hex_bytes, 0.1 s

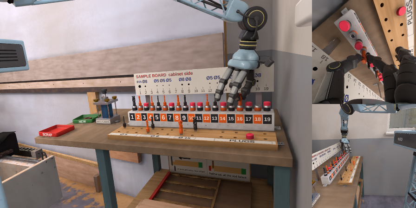R 314 177 867, -12 98 13, -83 -3 -55, 11, tips 0 -19 175, 30 96 176, 0 16 179, -30 94 176. Base. Camera 311, -2 20 98, 99 10 0

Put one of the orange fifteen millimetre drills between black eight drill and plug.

7FF7FD7F8800800800EBD8007E87FE80080080080080E7FE800800800800800800
